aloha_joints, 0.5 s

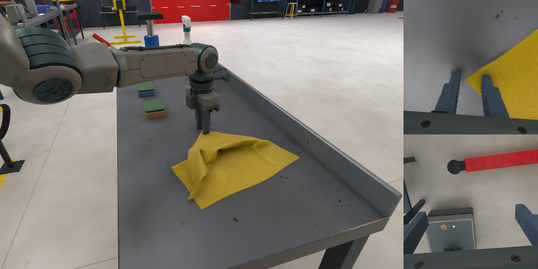R joints 48 0 68 0 -115 0, 724 -239 1085, 0 0 -100, 0 -100 0, 110. L joints 28 41 49 35 -84 -12, 554 670 893, 0 0 -100, 23 -97 0, 26. Torso joints 920. Camera 369 53 1260, 24 82 -52, 96 -29 -1
[0.481, 0.707, 0.860, 0.619, -1.474, -0.207, 0.24, 0.832, 0.000, 1.182, -0.001, -2.013, 0.000, 1.00, 0.920]

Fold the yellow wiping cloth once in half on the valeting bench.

[0.475, 0.694, 0.877, 0.607, -1.481, -0.191, 0.02, 0.834, -0.001, 1.178, -0.002, -2.012, 0.000, 1.00, 0.920]
